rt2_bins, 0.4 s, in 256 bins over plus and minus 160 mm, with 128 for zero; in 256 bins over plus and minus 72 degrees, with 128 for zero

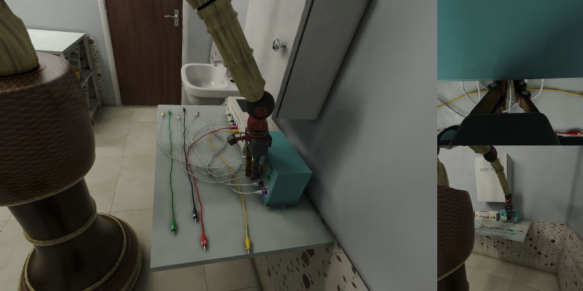R 656 -367 62, 13 -5 -99, -32 -95 0, 11. Base. Camera 207 -769 604, 46 66 -60, 86 -50 11

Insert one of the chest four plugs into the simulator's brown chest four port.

0 131 127 129 128 128 128 255 128 128 128
